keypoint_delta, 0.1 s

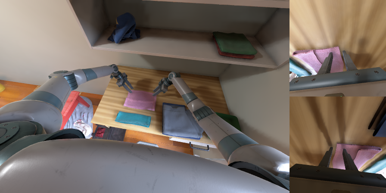R 92 759 510, -50 86 3, -18 -7 -98, 41. L -131 761 546, 48 86 -15, 17 7 98, 41. Base. Head 10 58. Camera 1582, 0 85 53, 100 0 0

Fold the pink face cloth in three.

R499504500 L500502499 B500500500
